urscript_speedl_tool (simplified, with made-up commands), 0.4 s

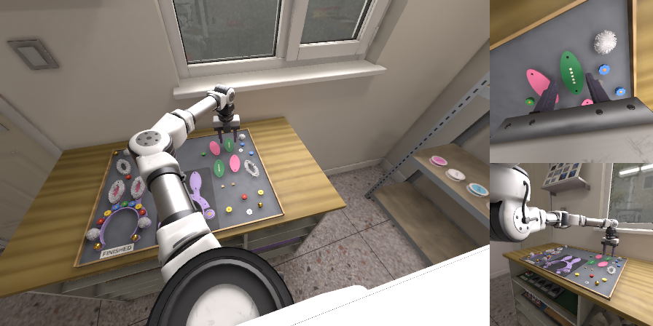R -79 550 624, 0 100 -1, 99 0 10, 54. Base. Camera 598, 0 75 66, 100 0 0

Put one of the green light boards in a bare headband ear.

speedl(in_tool([0.001, 0.006, 0.048, 0.01, 0.01, -0.01]), a=5)
rq_move(130)
set_base([0.000, 0.000, 0.000])
